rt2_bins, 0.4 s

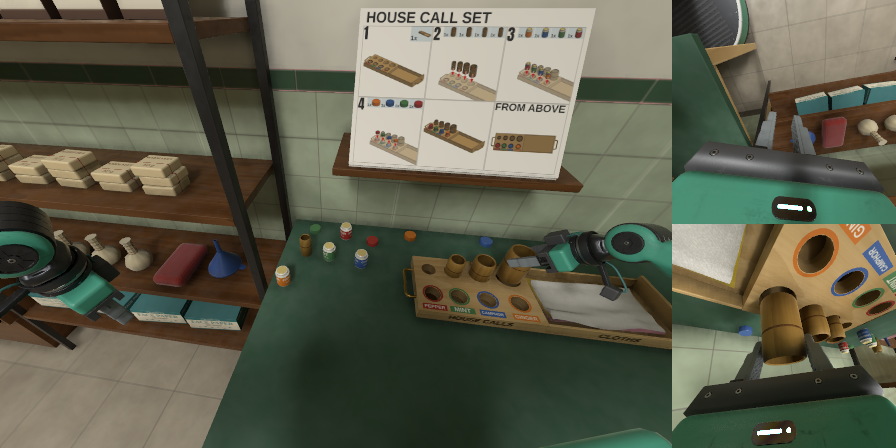R 509 -534 936, 58 28 -76, -44 90 0, 57. L 439 338 1000, 13 -1 -99, 59 81 7, 24. Base. Head -8 40. Camera 137 -13 1416, 76 -11 -64, -14 -99 0

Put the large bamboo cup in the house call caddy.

0 127 128 125 128 128 128 129 128 128 128 128 128 128 200 128 128 128 128 128
